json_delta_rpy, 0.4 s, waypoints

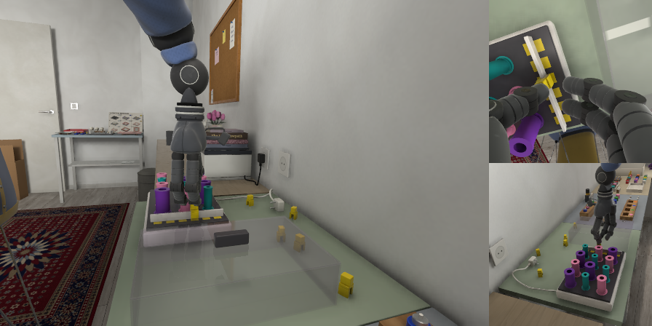R 624 -189 108, 0 0 -100, -37 -93 0, 16, tips 0 -39 176, 15 0 170, -15 0 171. Base. Camera 556 -750 301, 32 93 -18, 95 -32 4

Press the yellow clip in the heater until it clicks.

{"arm": {"position": {"x": -0.9, "y": -1.6, "z": -18.0}, "rotation": {"roll": -0.3, "pitch": 0.3, "yaw": 0.0}, "thumb": {"thumb_x": 0.0, "thumb_y": -0.5, "thumb_z": 1.6}, "index": {"index_x": 0.0, "index_y": -0.3, "index_z": -0.6}, "middle": {"middle_x": 0.0, "middle_y": 0.1, "middle_z": 0.3}}, "base": {"forward": -0.2, "left": 0.1, "turn_left": 0.0}}
